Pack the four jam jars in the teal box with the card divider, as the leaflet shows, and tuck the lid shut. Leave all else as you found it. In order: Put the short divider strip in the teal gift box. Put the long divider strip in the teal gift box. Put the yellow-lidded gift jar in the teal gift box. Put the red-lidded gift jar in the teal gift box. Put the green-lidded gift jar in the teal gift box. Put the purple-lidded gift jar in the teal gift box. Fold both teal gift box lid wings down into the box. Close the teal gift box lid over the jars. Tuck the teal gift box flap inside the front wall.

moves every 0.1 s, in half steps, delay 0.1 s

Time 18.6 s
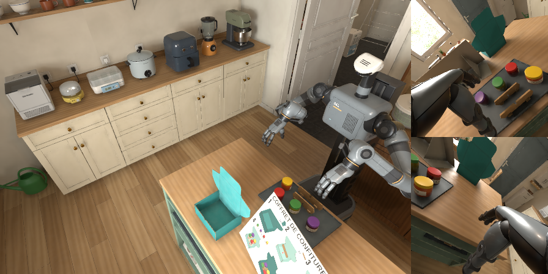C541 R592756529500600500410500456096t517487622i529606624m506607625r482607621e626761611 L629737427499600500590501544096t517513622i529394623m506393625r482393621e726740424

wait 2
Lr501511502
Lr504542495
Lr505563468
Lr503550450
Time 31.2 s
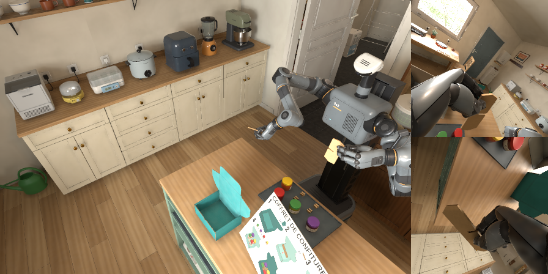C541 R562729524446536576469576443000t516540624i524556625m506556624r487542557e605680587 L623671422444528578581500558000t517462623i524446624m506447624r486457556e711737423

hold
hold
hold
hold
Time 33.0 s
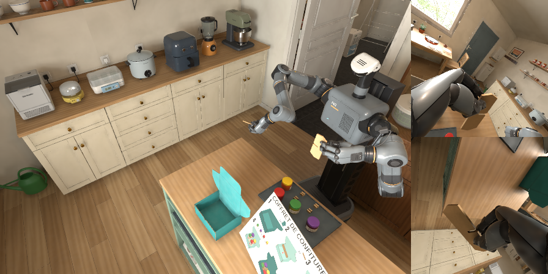C541 R556729539455535582463576447000t517540624i524556625m506556624r486543556e605680599 L604671432453528584587500549000t517462623i524446624m506447624r486457556e688737423

B517499446
B519499442
R499502503 B520499437
B521499432
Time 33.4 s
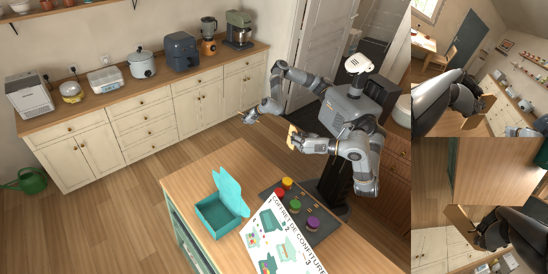C541 R549729564470535588455576454000t517540624i524556625m506556624r486543556e609680615 L578671450468528591594500533000t517462623i524446624m506447624r486457556e659737427

L499500503 B522498428
B524498424
B525498422
B525498421
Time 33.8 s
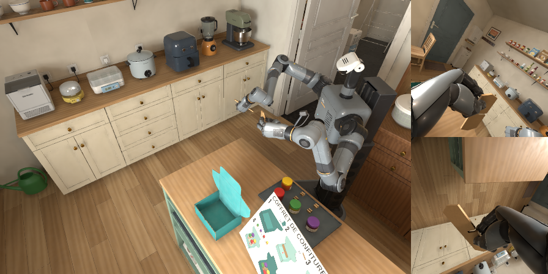C541 R548729598490535593446576465000t517540624i524556625m506556624r486543556e617680635 L550671480489528595599500511000t517462623i524446624m506447624r486457556e623737440

B526498418
R503498501 B526498417
L503498503 B526498416
B526497415
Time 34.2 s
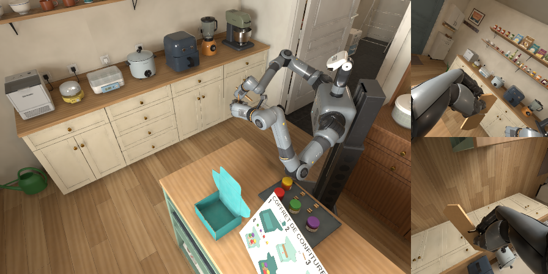C541 R554729635514535593439576480000t517540624i524556625m506556624r486543556e631680653 L527671520513528595599500486000t517462623i524446624m506447624r486457556e588737463

B526497416
B526497419
B526498422
B525498424
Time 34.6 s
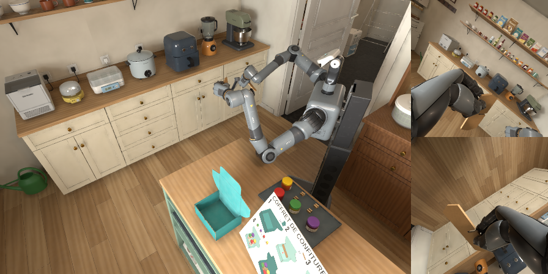C541 R571729670537536586435576496000t517540624i524556625m506556624r486543556e649680668 L515671566537528589592500461000t517462623i524446624m506447624r486457556e559737495

B524498425
B522498427
B521498432
B520498436
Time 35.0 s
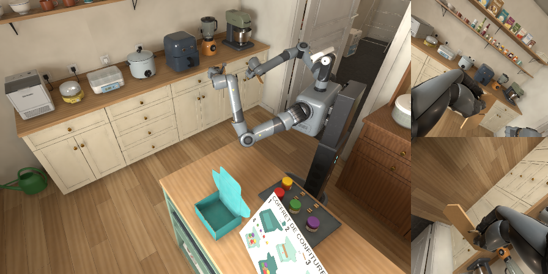C541 R592729697555535575436576511000t517540624i524556625m506556624r486543556e668680677 L515671608556528578581500441000t517462623i524446624m506447624r486457556e542737528

L501498496 B519498441
B517498446
R499500498 B516498451
B514499458
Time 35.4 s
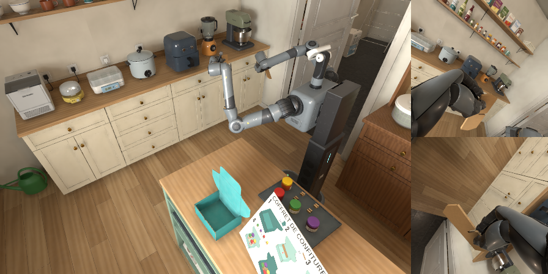C541 R613729714568535564439576522000t517540624i524556625m506556624r486543556e683680681 L521671640569528567569500428000t517462623i524446624m506447624r486457556e533737555

R499498498 B512499463
B509499468
B507499473
L501498496 B506499480
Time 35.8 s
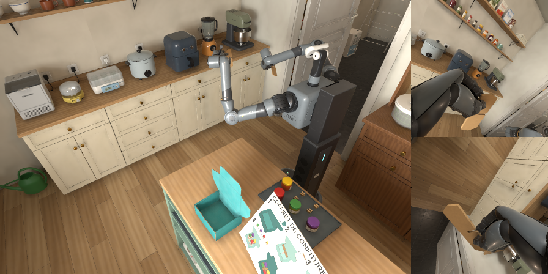C541 R626729722574536557442576528000t517540624i524556625m506556624r486543556e692680682 L527671659576528559561500421000t517462623i524446624m506447624r486457556e531737571

R499500498 B504499487
R497500499 L497500497
B501499500
B505499504
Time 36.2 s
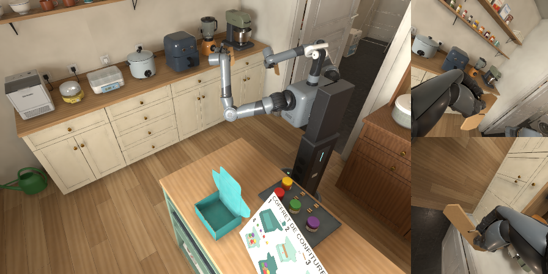C541 R630730724576536554443576530000t517540624i524556625m506556624r486543556e693680682 L529671663578528557559500419000t517462623i524446624m506447624r486457556e530737575

B509499509
B513499516
B517499522
R496500499 B522500527
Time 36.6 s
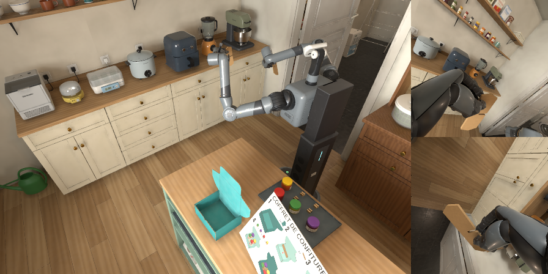C541 R625729727575536556442576529000t517540624i524556625m506556624r486543556e688680688 L525671664576528558560500420000t517462623i524446624m506447624r486457556e528737577

B526500533
L497502499 B529500539
B532501543
B536502548
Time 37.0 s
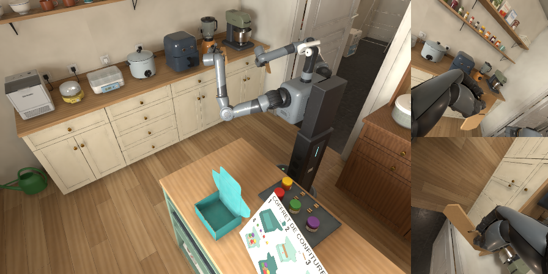C541 R608729735571535561440576525000t517540624i524556625m506556624r486543556e672680701 L513671665572528563566500425000t517462623i524446624m506447624r486457556e522737577

R498500501 Lt503477490 B540502551
B543503552
B546503555
B550504558
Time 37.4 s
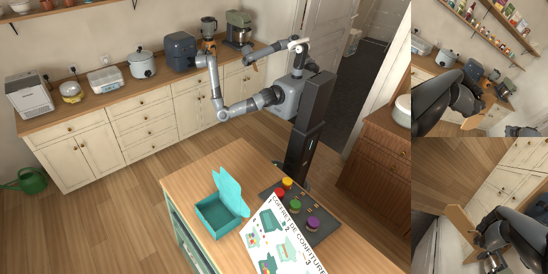C541 R578729743562536570437576517000t517540624i524556625m506556624r486543556e645680718 L494671661563528572575500434000t517462623i524446624m506447624r486457556e513737575

R497500499t505525489i499485494 L497500499 B552504558
B555505561
B558505561
L499500498500498500500 B561505562
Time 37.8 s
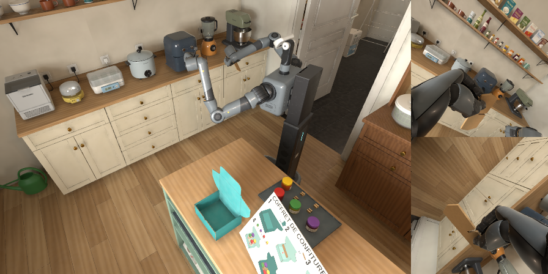C541 R538729747549536580435576506000t517540624i524556625m506556624r486543556e607680734 L469671651550528582586500448000t517462623i524446624m506447624r486457556e503737570

B562505562
B564506564
B566506565
B568506565
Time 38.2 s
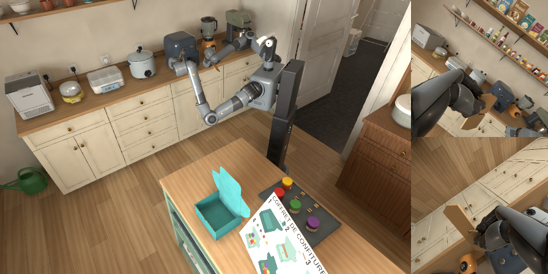C541 R491729743532536588436576493000t517540624i524556625m506556624r486543556e561680745 L443671636531528591594500467000t517462623i524446624m506447624r486457556e492737563

B569506564
B570506565
R501500497500498500500 B571506566
B572506568
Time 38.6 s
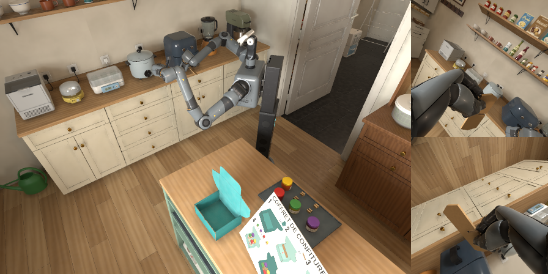C541 R442729730513536593439576479000t517540624i524556625m506556624r486543556e509680747 L417671615512528595599500488000t517462623i524446624m506447624r486457556e480737554

B571506569
R499498498 B572506570
B573506570
B572506568
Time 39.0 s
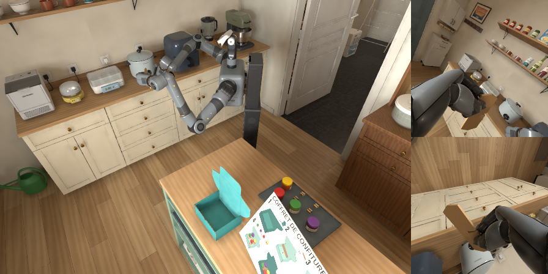C541 R395729705491536593445576466000t517540624i524556625m506556624r486543556e457680737 L396671588490528596599500510000t517462623i524446624m506447624r486457556e471737542

B572505567
B570505565
B570505565
B568505565
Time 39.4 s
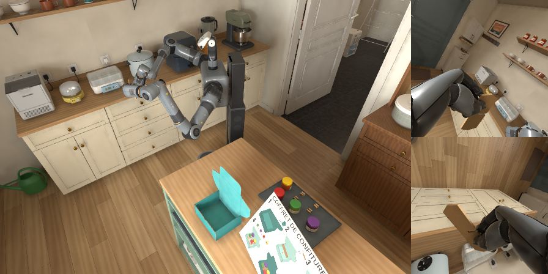C541 R354729671471536589454576454000t517540624i524556625m506556624r486543556e408680715 L381671557469528591595500532000t517462623i524446624m506447624r486457556e465737529

B568505563
B566504561
B565504559
B563504558
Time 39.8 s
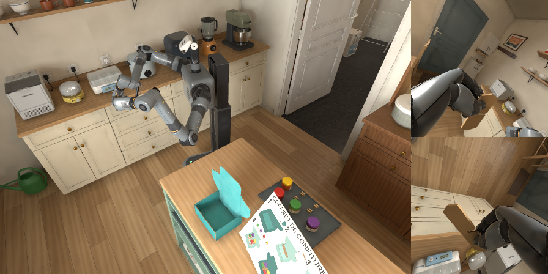C541 R324729631453536581465576446000t517540624i524556625m506556624r486543556e368680686 L374671525451528583586500551000t517462623i524446624m506447624r486457556e462737515

B561503557
B557503552
B555502550
B553502550
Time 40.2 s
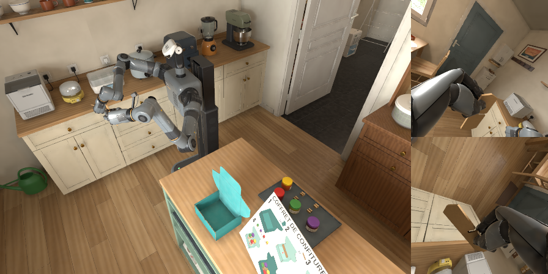C541 R305729591439536571475576440000t517540624i524556625m506556624r486543556e339680654 L373671496437528572575500566000t517462623i524446624m506447624r486457556e462737503

L501498502 B551502547
B547502545
R503500501 B544501541
B541501538
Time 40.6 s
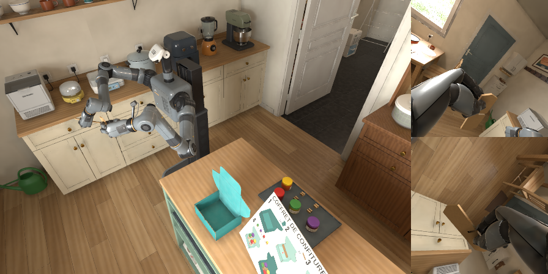C541 R294730556429536561485576437000t517540624i524556625m506556624r486543556e319680624 L377671472427528562564500576000t517462623i524446624m506447624r486457556e463737493

R501498504 B538501535
B535501534
B531501529
B527500525
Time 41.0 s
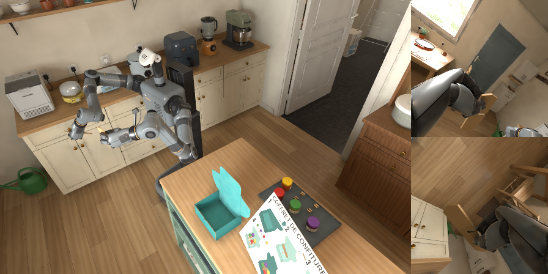C541 R290730529423536552492576436000t517540624i524556625m506556624r486543556e307680601 L381671455420528553555500583000t517462623i524446624m506447624r486457556e464737486

Ri499484493m500490495 B523500521
L499498504 B519500518
R499498504 B516500516
B512500513
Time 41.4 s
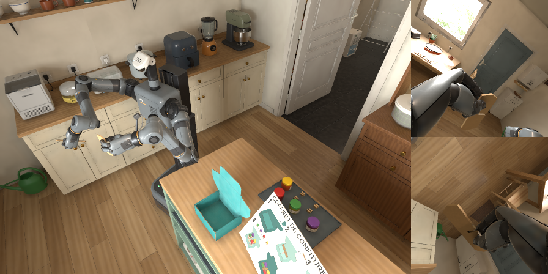C541 R289729514420536548496576436000t517540624i524556625m506556624r486543556e301680588 L384671445417528548550500586000t517462623i524446624m506447624r486457556e465737482

B508500510
L501498504
R501498504
hold
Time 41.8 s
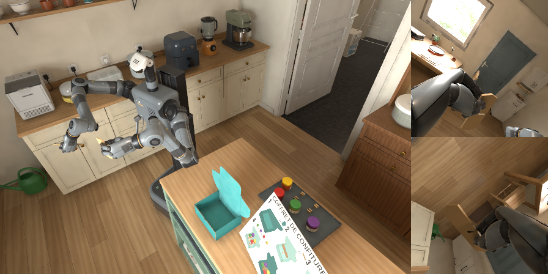C541 R288729509419535546497576436000t517540624i524556625m506556624r486543556e300680585 L385671442416528547549500587000t517462623i524446624m506447624r486457556e465737481

hold
R500500500500502500500
hold
hold
